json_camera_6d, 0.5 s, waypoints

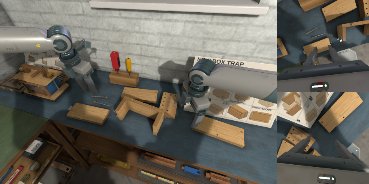R 233 101 639, 10 63 77, 19 75 -64, 110. L -232 -12 652, 10 62 78, 88 30 -36, 50. Base. Camera 636, -4 -71 -70
{"right": {"position": [0.233, 0.101, 0.639], "rotation": [0.976, -0.215, 0.044, 0.193, 0.746, -0.638], "gripper": 0.110}, "left": {"position": [-0.232, -0.012, 0.652], "rotation": [0.455, -0.722, 0.521, 0.885, 0.300, -0.356], "gripper": 0.050}, "base": [0.000, 0.000, 0.000]}

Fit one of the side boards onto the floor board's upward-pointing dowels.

{"right": {"position": [0.390, 0.148, 0.642], "rotation": [0.897, 0.289, -0.335, -0.441, 0.645, -0.624], "gripper": 0.110}, "left": {"position": [-0.231, -0.012, 0.651], "rotation": [0.455, -0.722, 0.521, 0.885, 0.300, -0.356], "gripper": 0.050}, "base": [0.000, 0.000, 0.000]}
